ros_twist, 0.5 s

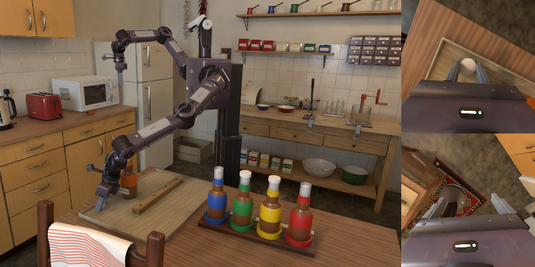R 488 -338 424, 0 0 -100, 0 -100 0, 110. L 642 423 23, 32 -16 -93, -44 -90 0, 39. Base. Camera 613 1502 646, -33 -90 -29, -94 33 3

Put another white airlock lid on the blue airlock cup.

right_twist: {linear: {x: 0.001, y: 0.000, z: 0.000}, angular: {x: 0.00, y: 0.00, z: 0.00}}
right_gripper: {position: 0.110}
left_twist: {linear: {x: -0.033, y: 0.022, z: 0.089}, angular: {x: 0.00, y: 0.00, z: 0.04}}
left_gripper: {position: 0.030}
cmd_vel: {linear: {x: 0.000, y: 0.000}, angular: {z: 0.000}}
